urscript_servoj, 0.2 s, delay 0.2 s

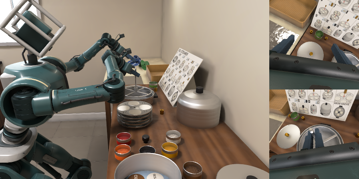R joints 91 -4 -75 88 -140 83 66, 521 168 991, 75 32 -58, 39 -92 0, 8. L joints 69 69 -34 109 -119 87 36, 529 410 1037, 76 12 -64, 16 -99 0, 110. Torso joints 247. Base. Camera 293 -973 1315, 17 93 -34, 98 -19 -2
servoj([1.5930, -0.0698, -1.3101, 1.5432, -2.4384, 1.4464, 1.1518]) # right
rq_move(237) # right
servoj([1.1976, 1.2121, -0.5985, 1.9000, -2.0780, 1.5197, 0.6309]) # left
rq_move(0) # left
set_torso([0.247])
set_base([0.000, 0.000, 0.0000])

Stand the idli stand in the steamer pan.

servoj([1.5294, -0.0599, -1.3684, 1.5670, -2.5037, 1.4118, 1.1954]) # right
rq_move(254) # right
